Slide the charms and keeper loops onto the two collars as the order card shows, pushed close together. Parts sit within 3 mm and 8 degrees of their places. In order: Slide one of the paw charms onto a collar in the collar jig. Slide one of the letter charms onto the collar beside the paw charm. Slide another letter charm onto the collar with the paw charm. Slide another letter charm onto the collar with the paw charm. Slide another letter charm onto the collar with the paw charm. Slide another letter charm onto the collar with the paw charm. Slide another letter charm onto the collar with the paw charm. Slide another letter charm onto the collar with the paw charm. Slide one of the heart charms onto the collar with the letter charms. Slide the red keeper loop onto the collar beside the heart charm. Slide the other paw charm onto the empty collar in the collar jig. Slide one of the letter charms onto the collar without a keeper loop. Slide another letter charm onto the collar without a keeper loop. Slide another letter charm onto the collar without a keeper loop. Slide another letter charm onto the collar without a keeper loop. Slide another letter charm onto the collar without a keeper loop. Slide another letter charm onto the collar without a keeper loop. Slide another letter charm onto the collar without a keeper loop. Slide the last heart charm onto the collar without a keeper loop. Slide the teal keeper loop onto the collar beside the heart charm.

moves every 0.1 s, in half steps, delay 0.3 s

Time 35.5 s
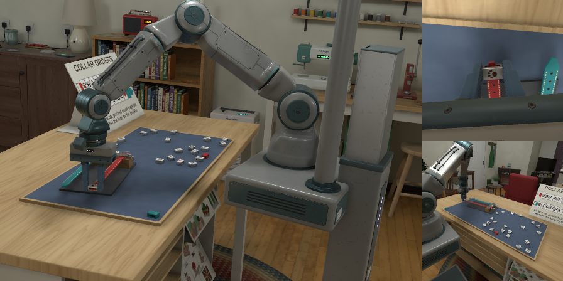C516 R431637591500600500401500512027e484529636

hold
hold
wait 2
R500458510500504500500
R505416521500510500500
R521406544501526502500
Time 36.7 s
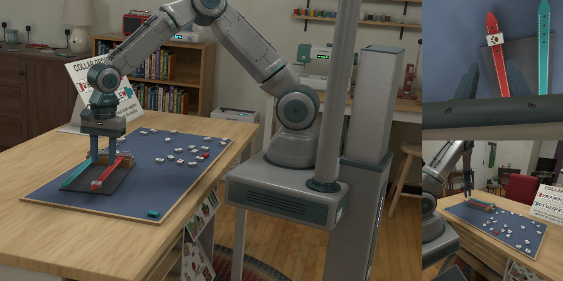C516 R435621603500600500404499529039e495516643

R569502623499618498500
R569502623500616500500
R569502620500616500500
R568502618500616500500
R568502621502616499500
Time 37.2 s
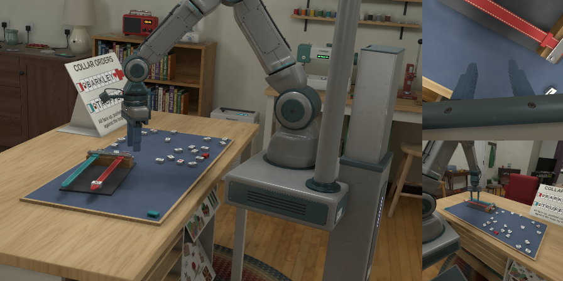C516 R455620636500600500477500597042e515501647

R569502620502616499500
R569502620500616500500e561476506
R569504620500616500500e556480510
R568504621502616499500
R568502621502616499500
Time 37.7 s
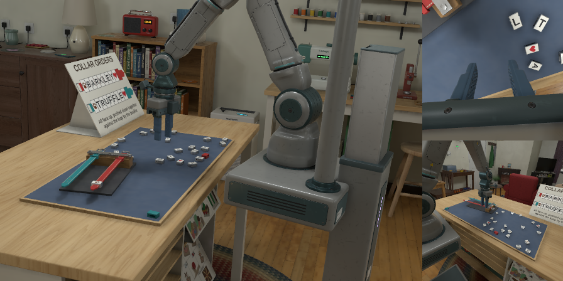C516 R471620663500600500563500577042e523497649

R568502621500616500500
R570502622500616500500
R569504623502616499500
R568504621502616499500
R568504621502616499500
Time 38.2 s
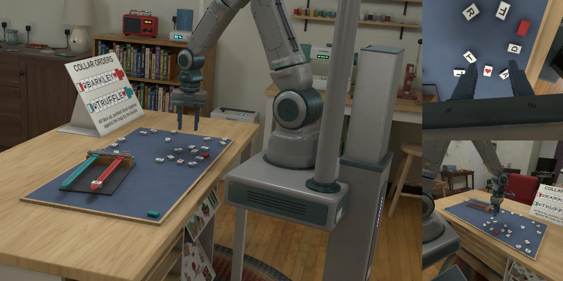C516 R491620696499600500597501476042e528498658

R570506622502616499500
R569516620502616499500
R568528618502610499500
R560548607502592499500e504536565
R549564590502568499500e507540566
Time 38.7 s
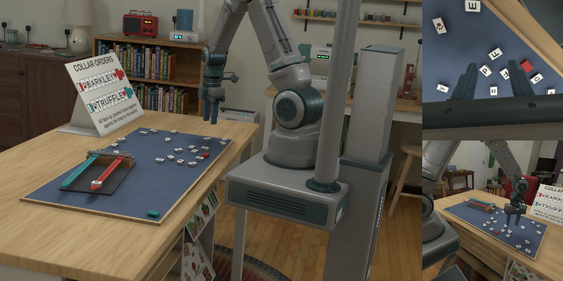C516 R507620723500600500540500408042e526503667

R530574560500540500500
R514572534500518500500
R504548512503506500500
hold
hold
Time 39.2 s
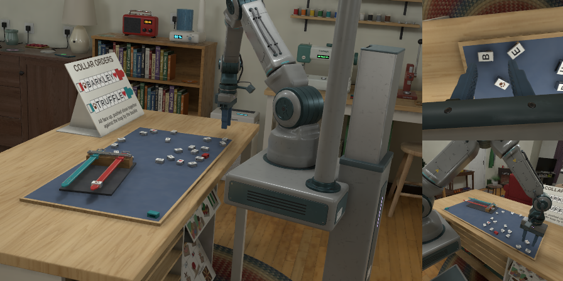C516 R522634748500600499469499405042e522519687

hold
hold
hold
hold
R501502504
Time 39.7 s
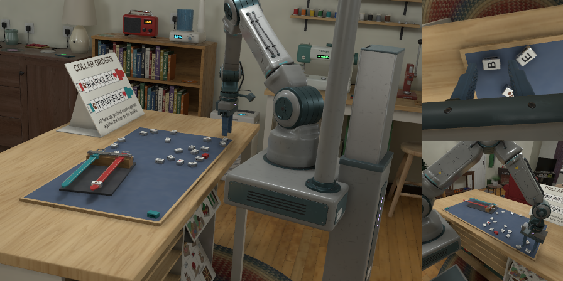C516 R522638749500600500467500405042e521520688

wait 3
R493520505
R491536504
R492542503
R497534502
R497524502
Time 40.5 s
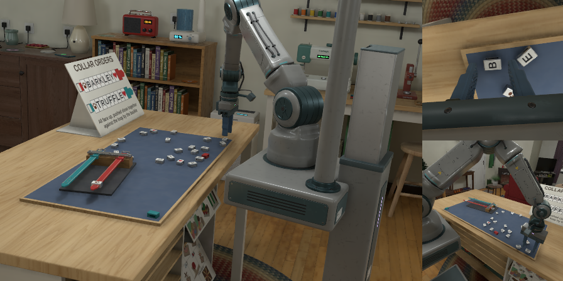C516 R523639749500600501467500405042e521521688

R497518502
hold
hold
hold
R500506503499500498478
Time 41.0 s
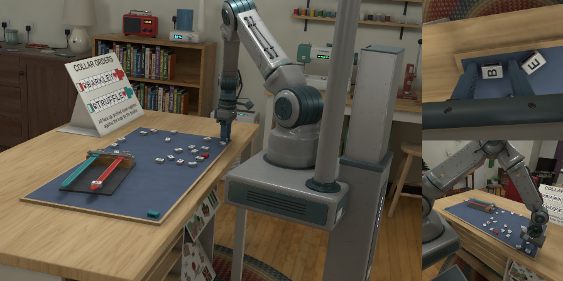C516 R522646749500600500467500405042e520525692

hold
hold
hold
hold
hold
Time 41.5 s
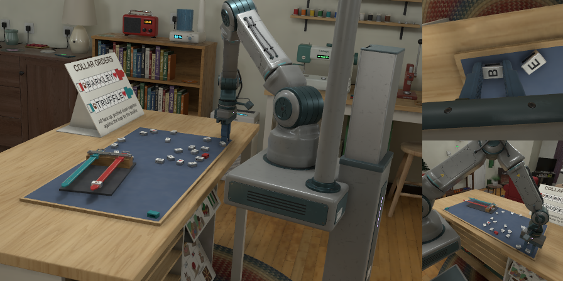C516 R522646749500600500467500405027e520525692

R500462500500496500490
R499418498500492500500
R496390491500482500500
R490402478500470500500
R473440455500454500500
R458476427499442498500
R445498400499424498500
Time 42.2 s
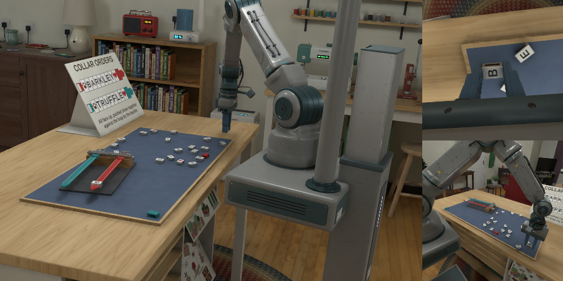C516 R522633748500600500473500404027e522517685

R436502384497410500500
R432502374497400500500
R431502373497398500500
R429504374498398501500
R430502376498400501500
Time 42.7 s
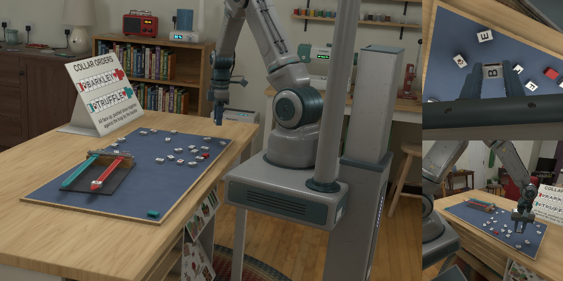C516 R511624728500600500529500404027e525505671

R430502376500400500500
R432502374499400498500
R432504374499400498500
R430502376497400500500
R430502376497400500500e519482460
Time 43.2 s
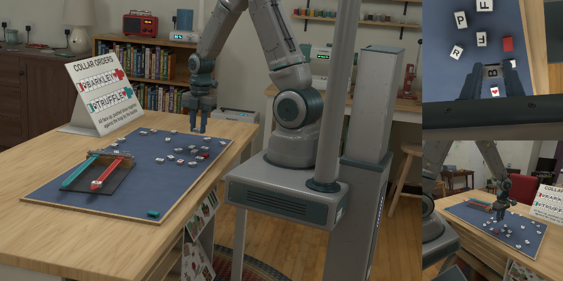C516 R494624696500600501593500463027e527498657

R430502376497400500500
R430502376498400501500
R429502374498400501500
R429502374500400500500
R429502374499398498500
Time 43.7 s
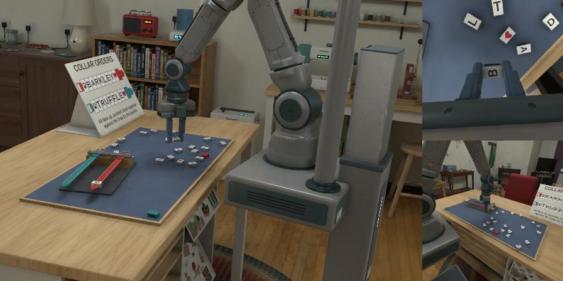C516 R477624664500600500587500548027e523498649

R431504373499398498500
R429504374498400501500
R428502372498400501500
R428502372500400500500
R429502371499398498500
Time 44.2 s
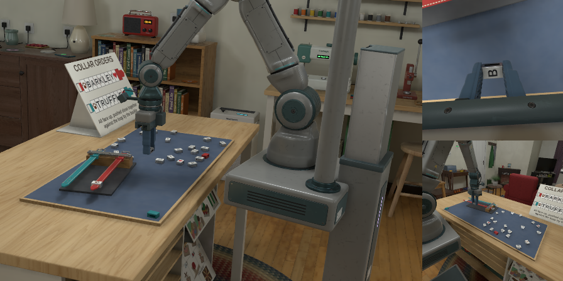C516 R460624632501600500517500599027e513502643

R431504373499398498500
R429504374498400501500
R429508374498402501500e449550458
R436522384500414500500e450556452
R446542401500432500500
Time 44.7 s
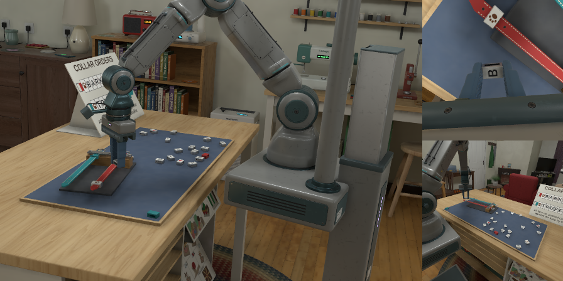C516 R441624596501600500428500569027e494516635

R466560441498454501500
R485564481498472501500
R498548526498486501500
R505526545
R505510545
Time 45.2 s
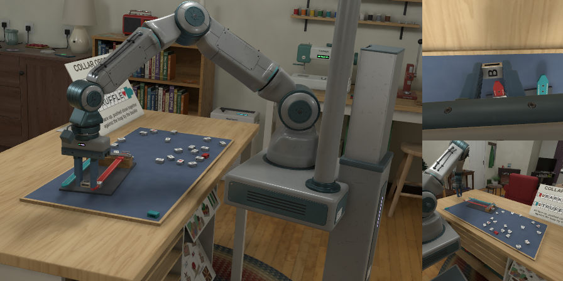C516 R429631573501600500402501518027e482532627

R503504532
R500504524502500499500
R500502522
R499502516
hold
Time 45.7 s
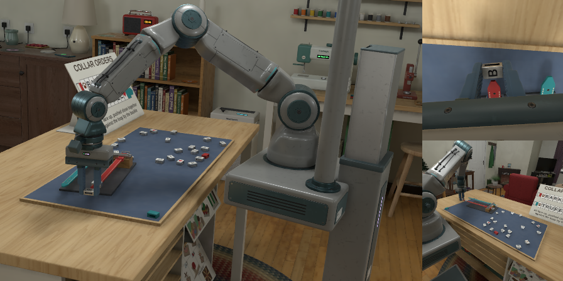C516 R430637582500600500401500512027e481532633

hold
hold
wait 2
R497502500
R496502498
hold
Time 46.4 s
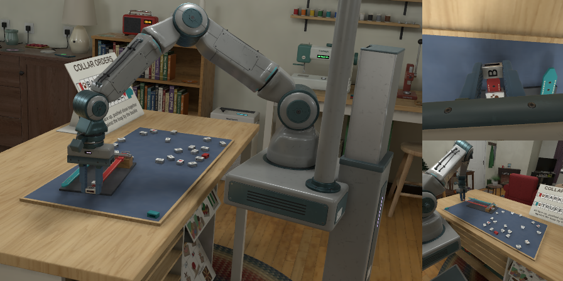C516 R430637584500600500401500512027e482532634

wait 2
R500502514
R502502530
R503502549
R503502557
R500502546
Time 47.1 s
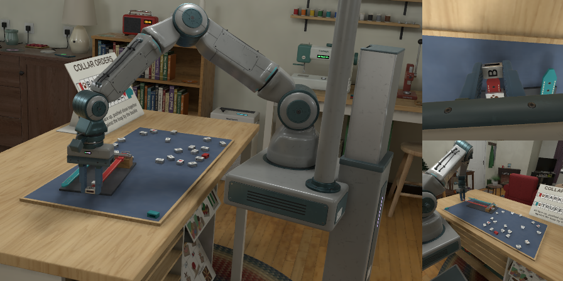C516 R430637584500600500401500512027e482532634

R501502529500500500511
R499502513
hold
R497504502
hold
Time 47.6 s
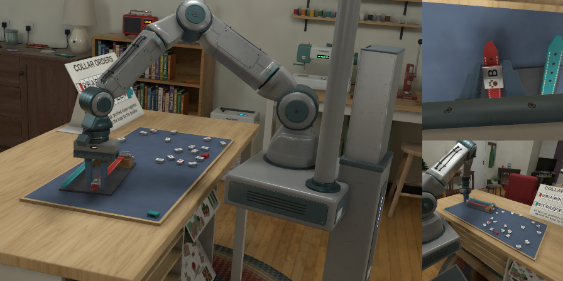C516 R431637596500600500401500512038e485529641

hold
hold
R497458502499498498500
R500416507
R508406519500494500500e561426518
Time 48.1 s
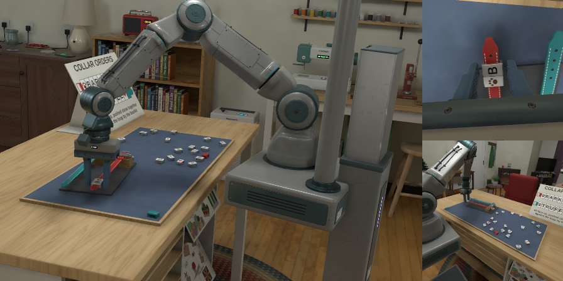C516 R431637596500600500401500512038e485529641

R522434531500490500504
R541466555500486500500
R558488576499482498500
R575500594499478498500
R581504602499476498500
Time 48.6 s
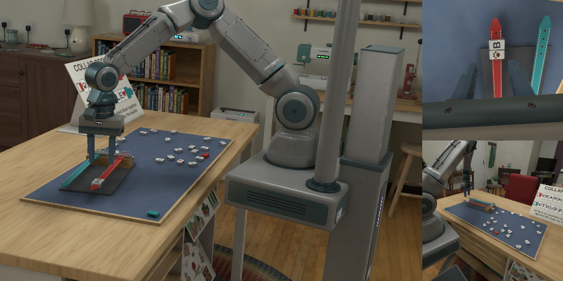C516 R434620600500600500400500507042e492520645

R585502604500476500500
R586502606499476498500
R583502605499476498500e607448535
R583502605500476497500e610452528
R583502605502476499500e611454520
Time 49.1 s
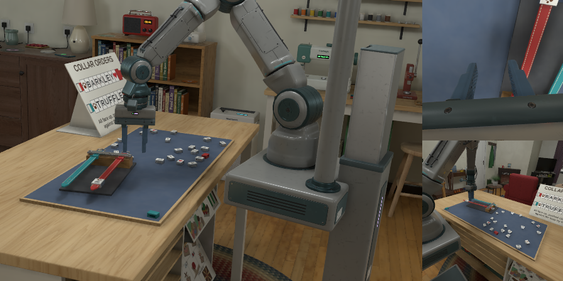C516 R455619624499600500401499487042e509509658

R582502604500476500500e613456511
R582502604499476498500e613460504
R581504602499476498500e611466498
R570508590500478500500
R559518574500480500500
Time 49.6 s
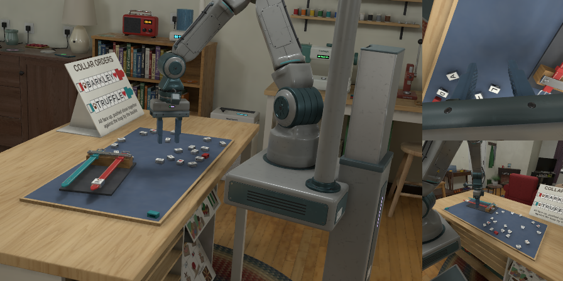C516 R477619651499600500406499467042e531501669

R539550553499482498500
R524584537500484500500
R509596520500490500500
R501580509500494500500
R498548504
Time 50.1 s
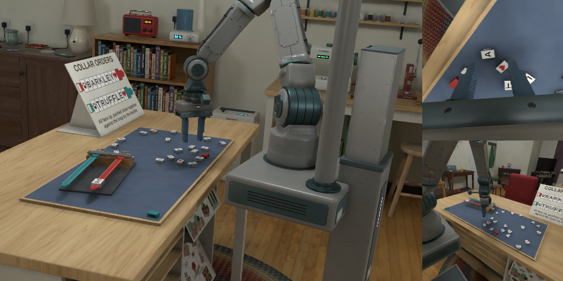C516 R493625670500600500413500450042e546501676

hold
hold
hold
hold
hold
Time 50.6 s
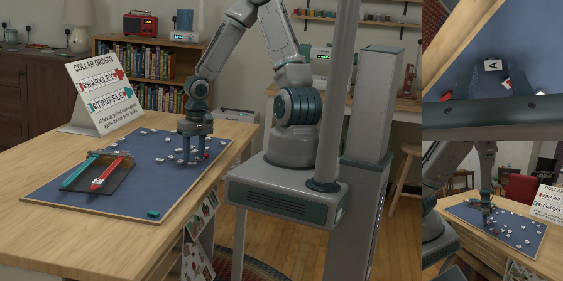C516 R494639672500600499415500447042e537509684

hold
R497504502
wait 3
R497504502
R497508502
R494512502
R494512502
R497512502
R497512502
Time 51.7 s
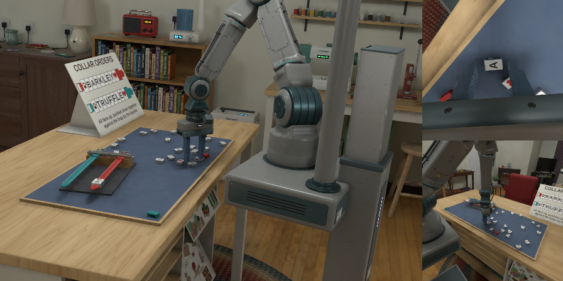C516 R494640672500600500415500447042e536509684

R497512502
R497514502
R498514501
R497514500
R496514501
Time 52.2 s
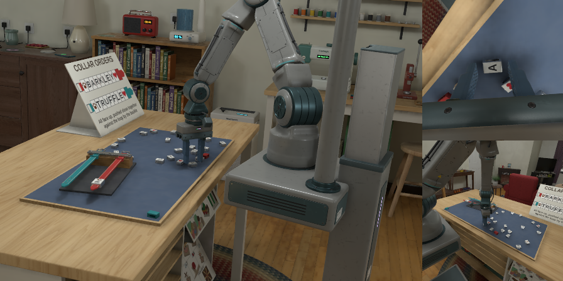C516 R493642672500600500415500447042e535510685

R497516502
R498516504
R497514502
R497514502
R497502502
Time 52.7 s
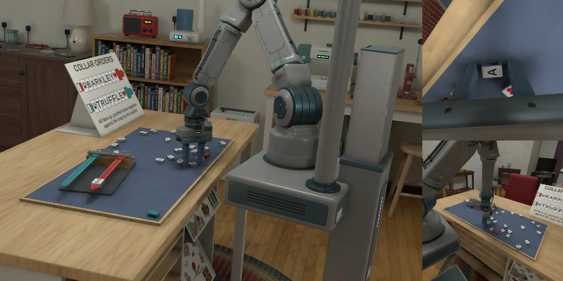C516 R494645672500600500415500447042e532512686

hold
hold
hold
hold
hold
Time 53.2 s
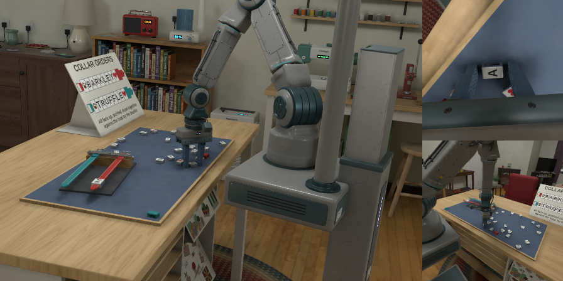C516 R493646672500600500415500447042e532512686

R497504502500500500478
hold
hold
hold
hold
R498502501
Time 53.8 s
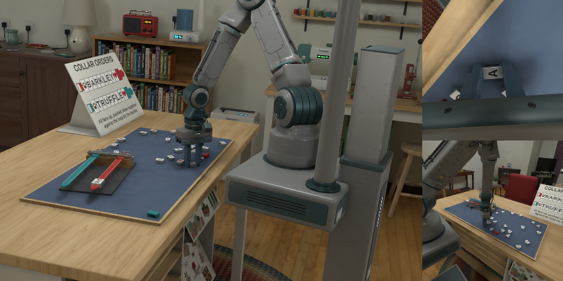C516 R493646672500600500415499447027e531512686

R498502501502500499490
hold
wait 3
R495470496
R488438486500502500500
R471426462500508500500
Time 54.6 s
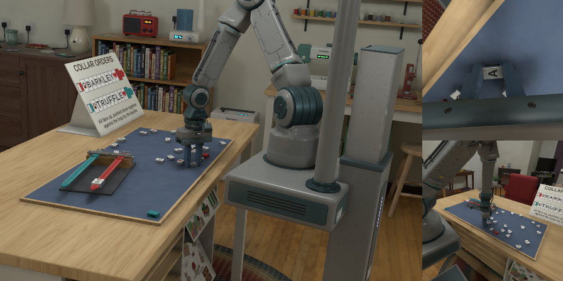C516 R494646672500600500415500447027e531512685

R453442436499512498500
R434464412499518498500
R426482398500522500500
R422494391500524500500
R420500390498524501500
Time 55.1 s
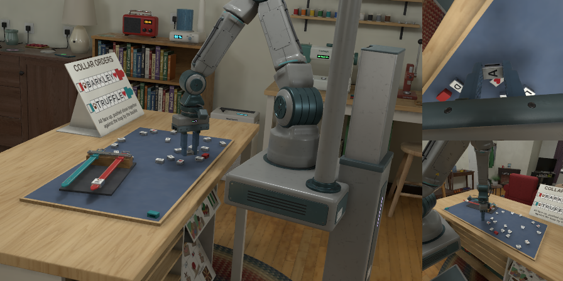C516 R489633665500600500413500451027e535505678

R422502391498524501500
R423502390500524503500
R422502391501524502500
R422502391500522500500
R422502391500522500500
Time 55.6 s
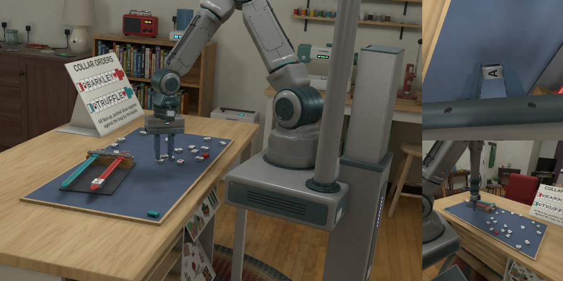C516 R468630635500600500404500471027e514508663

R423504390498524501500e453516433
R422502389500524503500e455520429
R422502391501524502500
R422504391500524500500
R424508392498522501500
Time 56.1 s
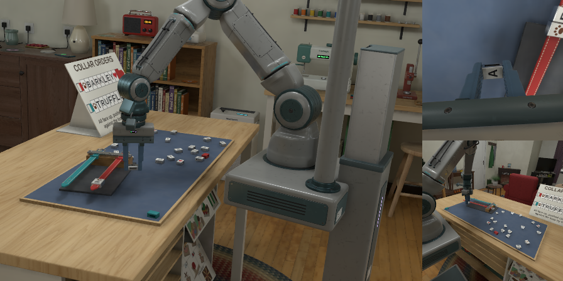C516 R451630610501600500401501490027e499515652

R433520408500518503500
R448532426501512502500
R469536463
R486532498
R498520521498500501500
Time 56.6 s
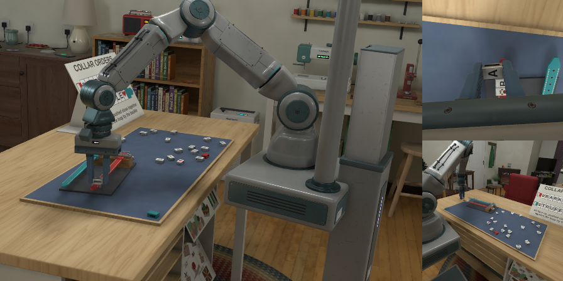C516 R433631583500600500400500509027e485527634

R500510524
R500504522
R502502520
R500502514
hold
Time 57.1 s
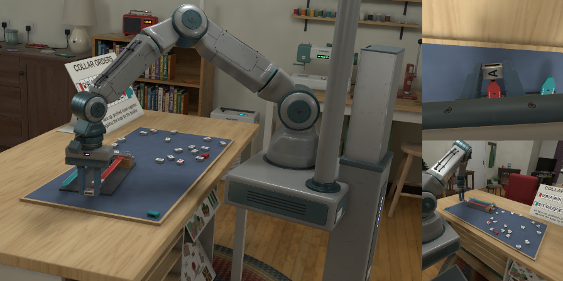C516 R429637581500600500401500512027e481532631

hold
hold
hold
hold
hold
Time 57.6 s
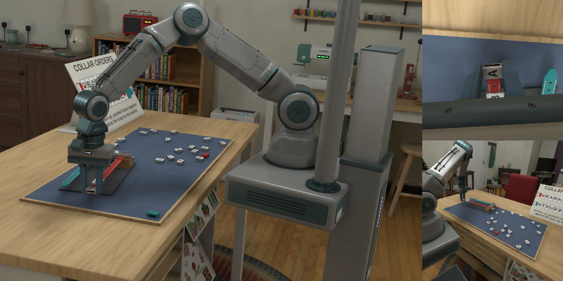C516 R430637584500600500401500512027e482531633

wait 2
R498502514
R499502530
R502502548
R503502554
R502502545
R499502530500500500511
R498502514
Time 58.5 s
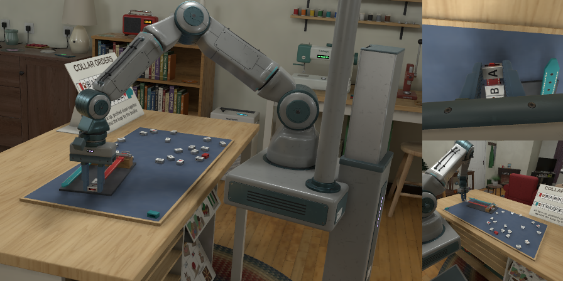C516 R431637590500600500401500512027e484529638

hold
R498502501
hold
hold
R498458504
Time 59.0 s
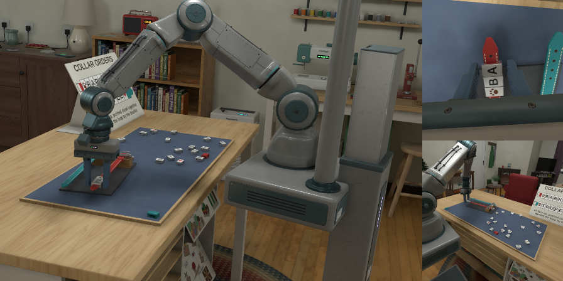C516 R431637596500600500401500512038e485529640

R499416508
R502406520500496500500
R511434536499494498504
R523468564499490498500e559446542
R537488591499488498500
R547500613499484498500
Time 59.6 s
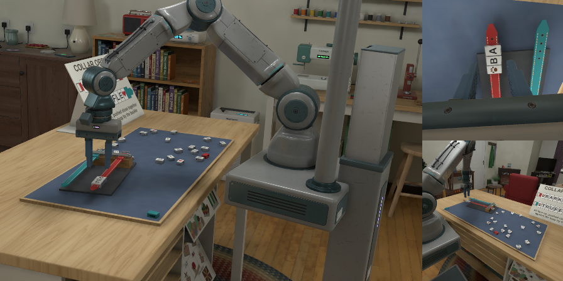C516 R433621600500600500400500509042e492520644

R549502622500482500500
R551504625500482500500
R552504627499482498500
R554502626500482497500
R553502624502482499500
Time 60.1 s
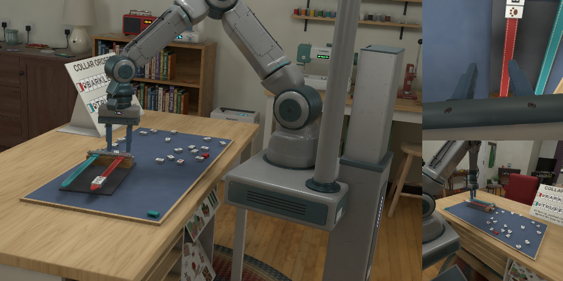C516 R443619624499600500400499497042e503513657

R553502624500482500500
R551502625499482498500e590472542
R551502625499482498500e591476539
R551502625500482500500e589480533
R551504625500482500500
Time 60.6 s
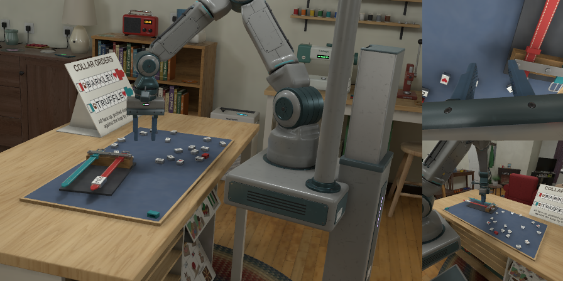C516 R458619655500600500402500482042e519508671

R551504625500482500500
R549514622500482500500
R547528616500484500500
R538556600500486500500
R528576578500488500500
